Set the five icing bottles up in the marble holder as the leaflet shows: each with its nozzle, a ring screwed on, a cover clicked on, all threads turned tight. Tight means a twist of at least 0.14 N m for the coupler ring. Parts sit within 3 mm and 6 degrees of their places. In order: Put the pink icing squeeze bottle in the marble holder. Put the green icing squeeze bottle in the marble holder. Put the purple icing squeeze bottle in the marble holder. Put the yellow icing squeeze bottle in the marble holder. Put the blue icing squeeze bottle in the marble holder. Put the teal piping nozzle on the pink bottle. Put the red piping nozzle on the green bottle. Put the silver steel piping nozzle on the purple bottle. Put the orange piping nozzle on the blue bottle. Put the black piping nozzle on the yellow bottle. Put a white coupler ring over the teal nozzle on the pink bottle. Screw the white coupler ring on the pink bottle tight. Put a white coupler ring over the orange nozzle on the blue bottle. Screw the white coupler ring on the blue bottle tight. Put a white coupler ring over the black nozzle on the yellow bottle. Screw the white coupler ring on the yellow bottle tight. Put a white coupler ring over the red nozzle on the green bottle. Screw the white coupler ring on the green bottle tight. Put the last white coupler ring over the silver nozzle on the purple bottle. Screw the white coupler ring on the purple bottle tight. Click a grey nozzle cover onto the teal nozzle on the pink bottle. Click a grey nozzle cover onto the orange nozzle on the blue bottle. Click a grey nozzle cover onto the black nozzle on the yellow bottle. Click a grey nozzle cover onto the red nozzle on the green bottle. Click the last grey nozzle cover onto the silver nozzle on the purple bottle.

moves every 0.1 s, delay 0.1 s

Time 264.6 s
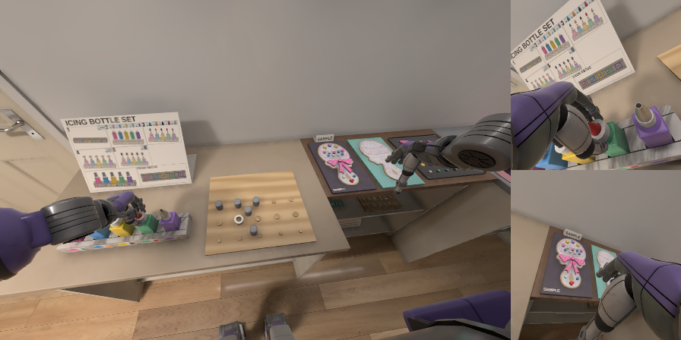C548 R599591330500600500535500594096t515488623i521606624m504606625r487607622e626534240 L410622313499600499525499403026t515474624i524433625m506433625r490458556e375540236

L499501500500534499500
L499500500500531499500
L499501500500529499500
L499501500500526499500
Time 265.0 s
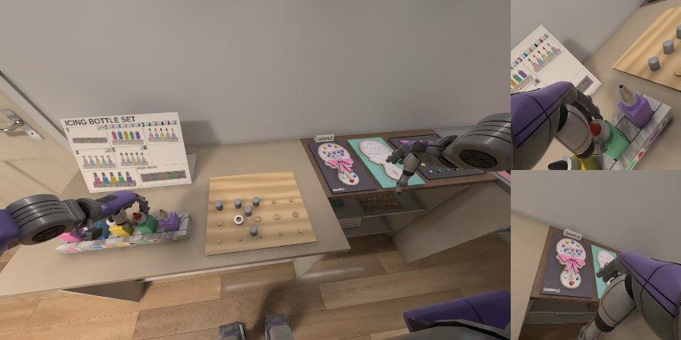C548 R599591330500600500535500594096t515488623i521606624m504606625r487607622e626534239 L410621313499600499473499404026t515474624i524433625m506433625r490458556e374536232

L499500500500526500500
L500500500500527500500
L500501500500530500500
L500501500500535500500e503510514
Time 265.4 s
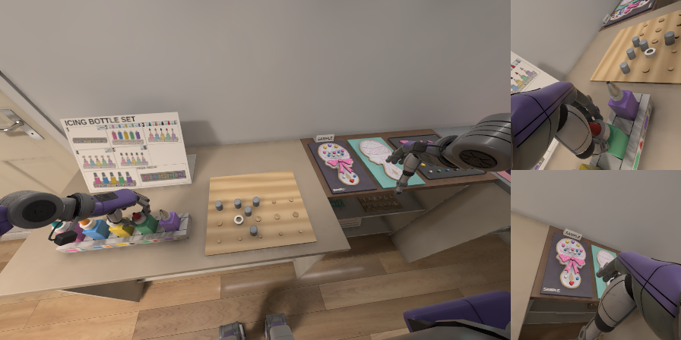C548 R599591330500600500535500594096t515488623i521606624m504606625r487607622e626534239 L410622313500600500440499420026t515474624i524433625m506433625r490458556e375535235

L500500500500538500500
L500500500500545500500
L500501501500552500500
L500501501500557500500
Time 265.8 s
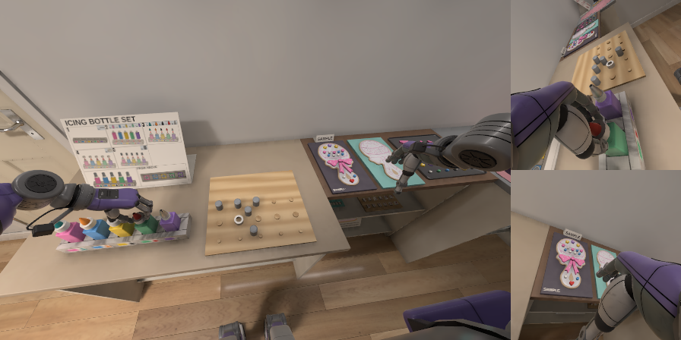C548 R599591330500600500535500594096t515488623i521606624m504606625r487607622e626534239 L410622313499600500407499463026t515474624i524433625m506433625r490458556e376540243

L500501500500557500500
L500500500500557501500e522505546
L500500500500558501500
L500500500500558501500
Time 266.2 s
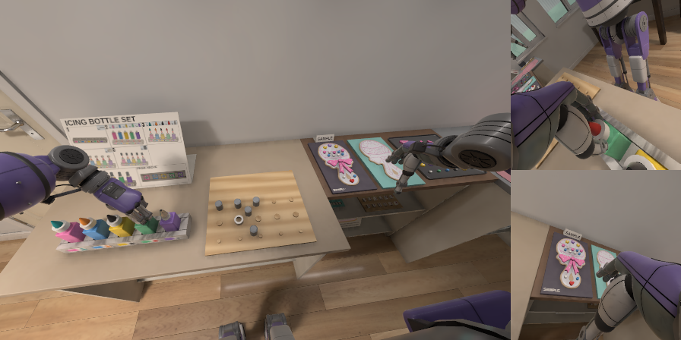C548 R599591330500600500535500594096t515488623i521606624m504606625r487607622e626534240 L410622313501600501409501541026t515475624i524433625m506433625r490458556e384544260

L500501500499556501500e521497533
L499500500500549502500
L499500501500539502500
L499500500500524501500
